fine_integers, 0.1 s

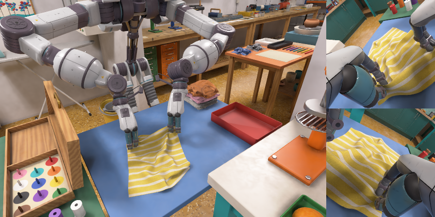R 657 -381 19, 0 0 -100, 95 -31 0, 5, tips 22 48 151, 29 72 153, 6 74 153. L 727 -207 61, -1 0 -100, -79 61 1, 0, tips 23 -52 151, 33 -69 154, 6 -65 152. Base. Camera 1302 -621 585, -73 46 -51, 55 83 -5
65674,-38073,1933,25464,18388,80,483,2192,4783,15143,2940,7210,15320,588,7401,15321,72704,-20728,6065,13755,-28117,-44,0,2284,-5219,15110,3347,-6907,15376,629,-6471,15190,0,0,0

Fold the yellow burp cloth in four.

65550,-38090,1613,25486,18398,34,1130,2092,4283,15343,2941,7395,15363,588,7301,15421,72734,-20773,6068,13752,-28116,-50,0,2585,-8074,13713,2930,-4841,14453,663,-5918,14941,-2,0,0
